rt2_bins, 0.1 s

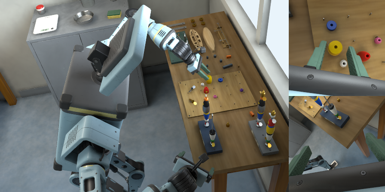R 418 -277 1071, 27 75 -60, 83 -50 -26, 110. L 528 365 924, 61 -15 -78, -25 -97 -1, 42. Base. Camera 392 -972 2126, -12 71 -70, 99 1 -15

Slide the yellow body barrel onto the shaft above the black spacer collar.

0 128 128 128 128 128 128 0 130 127 122 128 128 128 158 128 128 128
